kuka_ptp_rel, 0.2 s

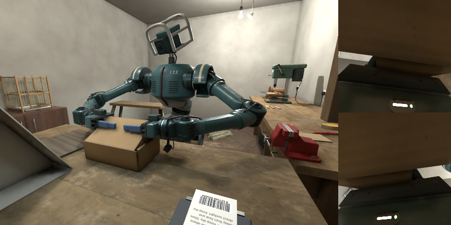R joints 61 36 -73 83 -24 51 -94, 488 8 120, -11 99 -5, -99 -11 -5, 59. L joints 52 51 -64 97 -25 43 -93, 480 71 120, 11 -99 -5, 99 11 6, 59. Torso joints 327. Base. Camera 906 464 298, -85 -47 -23, -48 88 -1

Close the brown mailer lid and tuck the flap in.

R: PTP_REL {A1 -0.06, A2 0.74, A3 0.18, A4 0.04, A5 -0.15, A6 0.61, A7 -0.34}
R: GRIP(57.8)
L: PTP_REL {A1 -0.65, A2 0.52, A3 0.59, A4 -0.12, A5 0.33, A6 0.76, A7 -0.87}
L: GRIP(58.2)
